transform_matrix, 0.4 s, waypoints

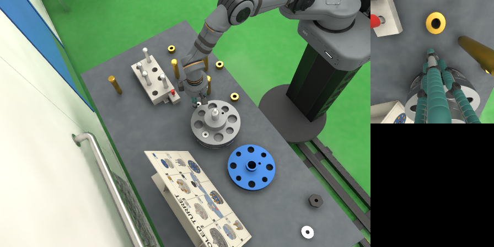R 627 -96 31, 0 0 -100, -82 -57 0, 29. Base. Camera 877 463 1122, -12 -42 -90, -86 49 -11
matrix: 0.573 -0.820 0.000 0.627 -0.820 -0.573 -0.002 -0.096 0.002 0.001 -1.000 0.031; gripper: 0.029
base: 0.000 0.000 0.000

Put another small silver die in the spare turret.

matrix: 0.709 -0.705 0.003 0.632 -0.705 -0.709 -0.007 -0.080 0.007 0.003 -1.000 0.166; gripper: 0.020
